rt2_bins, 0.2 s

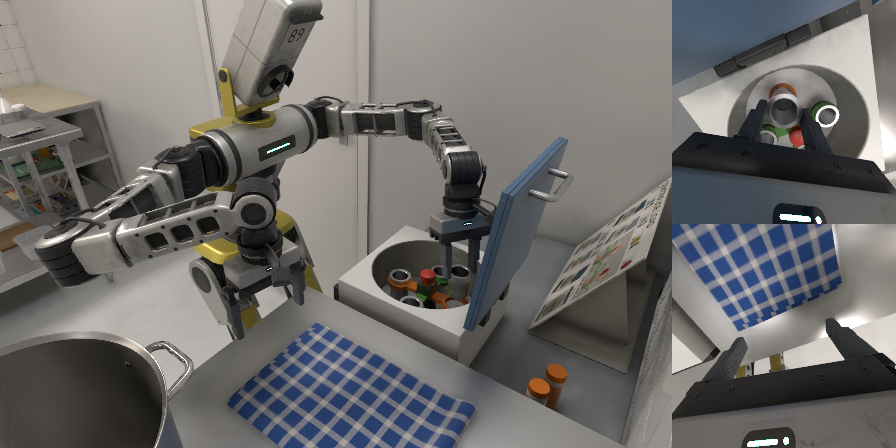R 390 -311 217, 0 0 -100, -17 -98 0, 110. L 571 39 180, 15 -11 -98, -57 -82 0, 47. Base. Camera 837 -663 714, -55 66 -51, 78 63 -3

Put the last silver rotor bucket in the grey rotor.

0 128 128 128 128 128 128 0 129 125 122 129 127 126 170 128 128 128
